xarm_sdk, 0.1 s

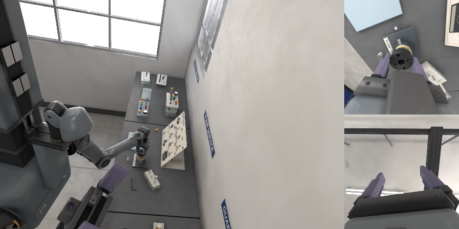R 411 -249 1069, 38 0 92, 3 100 -2, 94. L 293 681 108, 0 0 -100, 95 -33 0, 57. Base. Camera 487 -424 1398, -2 79 -62, 97 16 17
right.set_servo_cartesian([410.6, -249.5, 1069.3, -1.0, 22.6, -2.3])
right.set_gripper_position(850)
left.set_servo_cartesian([292.5, 681.0, 108.2, -179.9, 0.0, 71.0])
left.set_gripper_position(518)
base.move(0.0, 0.0, 0.0)

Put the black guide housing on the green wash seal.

right.set_servo_cartesian([410.7, -249.1, 1069.1, -1.0, 22.6, -2.3])
left.set_servo_cartesian([296.1, 675.9, 100.6, -179.9, 0.0, 68.8])
left.set_gripper_position(428)
base.move(0.1, 0.1, 0.0)
